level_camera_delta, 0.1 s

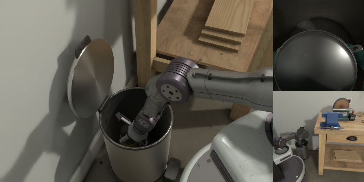R -52 916 505, -28 94 17, 85 16 50, 62, tips 0 -44 123, 36 21 123, -24 14 123. Camera 1086, -3 78 63, 100 4 0

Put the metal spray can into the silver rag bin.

R500484501500500500513t500489500i509505500m486508500
